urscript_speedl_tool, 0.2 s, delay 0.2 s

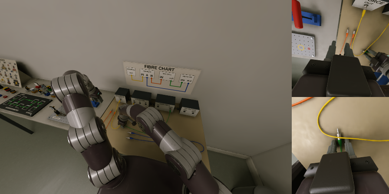R -178 714 396, -19 98 7, 34 0 94, 29. L -365 555 517, 4 98 20, 97 1 -24, 30. Base. Camera 1608, 0 71 71, 100 0 0

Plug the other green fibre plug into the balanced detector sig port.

speedl(in_tool([0.022, 0.001, 0.006, 0.00, 0.00, 0.00]), a=5) # right
rq_move(175) # right
speedl(in_tool([0.000, 0.000, 0.000, 0.00, 0.00, 0.00]), a=5) # left
rq_move(174) # left
set_base([0.000, 0.000, 0.00])
